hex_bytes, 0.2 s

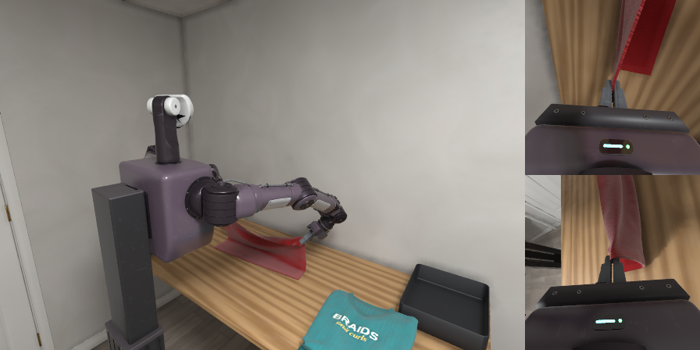R 185 604 1152, -68 71 16, 60 42 68, 3. L -218 599 1460, 18 95 25, -54 30 -78, 3. Base. Camera 779, 0 24 97, 100 0 0

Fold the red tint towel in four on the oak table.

8027F27FE800800800FFF800800800800800800FFF800800800
